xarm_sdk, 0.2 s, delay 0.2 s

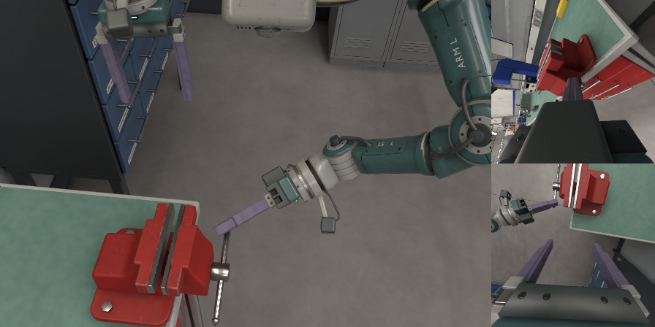R 346 39 1168, -1 11 -99, 75 -66 -7, 80. L 335 172 959, 87 -28 -40, -48 -34 -81, 0. Camera 559 511 1607, -40 -50 -77, -78 62 0
right.set_servo_cartesian([345.7, 39.3, 1168.3, -175.8, -4.3, 48.4])
right.set_gripper_position(850)
left.set_servo_cartesian([334.8, 171.7, 959.0, -116.4, -25.7, -95.6])
left.set_gripper_position(0)

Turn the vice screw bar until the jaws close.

right.set_servo_cartesian([345.6, 39.3, 1168.1, -175.7, -4.3, 48.3])
left.set_servo_cartesian([340.4, 172.1, 894.2, -116.4, -25.8, -96.2])
